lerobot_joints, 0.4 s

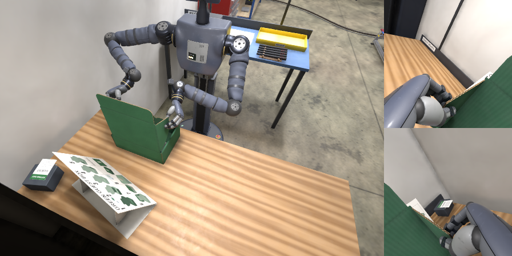R joints 66 71 -90 127 -2 -71 170, 570 -303 258, 82 37 -44, 41 -91 1, 0, tips 16 37 124, 20 52 126, 5 50 125, -13 46 122, -28 49 109. L joints 50 14 -73 111 -18 -105 151, 574 8 258, 82 -38 -44, -42 -91 0, 0, tips 16 -41 124, 21 -55 126, 5 -54 125, -12 -51 121, -27 -50 109. Torso joints 755. Base. Camera 1107 331 962, -61 -21 -76, -36 93 2
{"right_j1.pos": 66.5, "right_j2.pos": 70.5, "right_j3.pos": -89.7, "right_j4.pos": 127.0, "right_j5.pos": -2.3, "right_j6.pos": -71.3, "right_j7.pos": 170.0, "right_grip.pos": 0, "right_thumb_x.pos": 16.2, "right_thumb_y.pos": 37.1, "right_thumb_z.pos": 124.0, "right_index_x.pos": 20.3, "right_index_y.pos": 52.1, "right_index_z.pos": 126.0, "right_middle_x.pos": 4.7, "right_middle_y.pos": 50.2, "right_middle_z.pos": 124.7, "right_ring_x.pos": -13.0, "right_ring_y.pos": 46.4, "right_ring_z.pos": 121.6, "right_little_x.pos": -28.0, "right_little_y.pos": 49.2, "right_little_z.pos": 109.1, "left_j1.pos": 49.9, "left_j2.pos": 14.1, "left_j3.pos": -72.7, "left_j4.pos": 110.7, "left_j5.pos": -18.3, "left_j6.pos": -105.2, "left_j7.pos": 150.6, "left_grip.pos": 0, "left_thumb_x.pos": 16.2, "left_thumb_y.pos": -40.9, "left_thumb_z.pos": 124.5, "left_index_x.pos": 21.4, "left_index_y.pos": -55.4, "left_index_z.pos": 125.8, "left_middle_x.pos": 4.6, "left_middle_y.pos": -53.5, "left_middle_z.pos": 125.2, "left_ring_x.pos": -11.9, "left_ring_y.pos": -50.6, "left_ring_z.pos": 121.4, "left_little_x.pos": -27.1, "left_little_y.pos": -50.2, "left_little_z.pos": 109.3, "t1.pos": 754.8, "forward.pos": 0.0, "left.pos": 0.0, "turn_left.pos": 0.0}

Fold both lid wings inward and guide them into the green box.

{"right_j1.pos": 62.3, "right_j2.pos": 67.6, "right_j3.pos": -87.8, "right_j4.pos": 128.8, "right_j5.pos": -5.6, "right_j6.pos": -77.9, "right_j7.pos": 172.3, "right_grip.pos": 0, "right_thumb_x.pos": 17.1, "right_thumb_y.pos": 52.8, "right_thumb_z.pos": 117.6, "right_index_x.pos": 20.0, "right_index_y.pos": 40.7, "right_index_z.pos": 121.3, "right_middle_x.pos": 4.8, "right_middle_y.pos": 46.1, "right_middle_z.pos": 122.6, "right_ring_x.pos": -12.4, "right_ring_y.pos": 44.5, "right_ring_z.pos": 120.7, "right_little_x.pos": -28.0, "right_little_y.pos": 49.1, "right_little_z.pos": 109.1, "left_j1.pos": 46.1, "left_j2.pos": 10.0, "left_j3.pos": -72.0, "left_j4.pos": 109.0, "left_j5.pos": -25.1, "left_j6.pos": -107.3, "left_j7.pos": 150.2, "left_grip.pos": 0, "left_thumb_x.pos": 17.2, "left_thumb_y.pos": -58.0, "left_thumb_z.pos": 117.0, "left_index_x.pos": 20.4, "left_index_y.pos": -44.0, "left_index_z.pos": 121.7, "left_middle_x.pos": 4.7, "left_middle_y.pos": -49.2, "left_middle_z.pos": 123.3, "left_ring_x.pos": -12.0, "left_ring_y.pos": -49.8, "left_ring_z.pos": 120.5, "left_little_x.pos": -27.1, "left_little_y.pos": -50.0, "left_little_z.pos": 109.2, "t1.pos": 754.6, "forward.pos": 0.0, "left.pos": 0.0, "turn_left.pos": 0.0}
